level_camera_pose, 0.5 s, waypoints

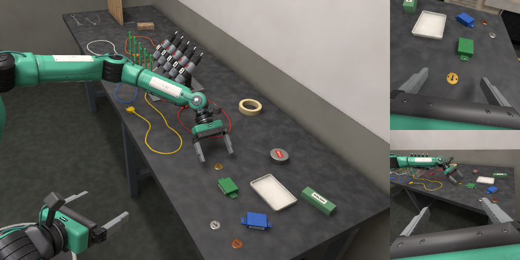R -175 594 469, 50 33 80, 86 -7 -51, 110. L 122 807 894, 35 62 -71, -89 -2 -46, 110. Camera 851, 3 61 79, 100 -5 0
R456648367550533580586493449110 L531702473535562429411498454110

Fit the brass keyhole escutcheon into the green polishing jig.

R456649367550533580586493449110 L531702474536562431412499453110
